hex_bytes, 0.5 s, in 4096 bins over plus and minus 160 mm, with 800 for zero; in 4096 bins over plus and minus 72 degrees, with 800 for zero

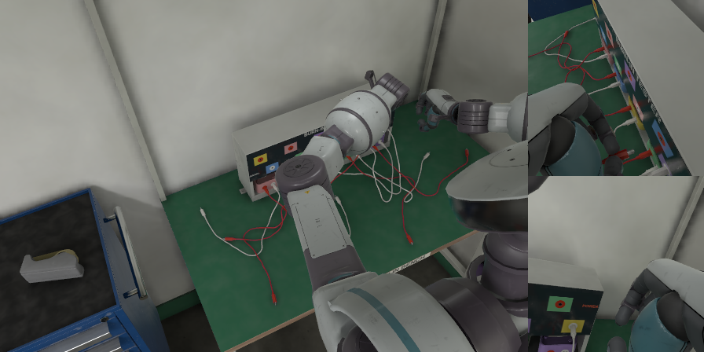R 423 946 1103, -27 90 34, 6 -34 94, 7, tips 24 39 133, 26 78 135, 9 55 93. L 237 1008 1094, 23 87 43, 83 -41 38, 0, tips 24 -45 133, 28 -68 136, 9 -56 78. Base. Camera 1190, -6 73 68, 100 8 0

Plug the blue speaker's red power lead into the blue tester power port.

800800800800800800F0480080080080080080080080080088C7FF83E80E7CC7BBFFF800800800800800800800800800800800800
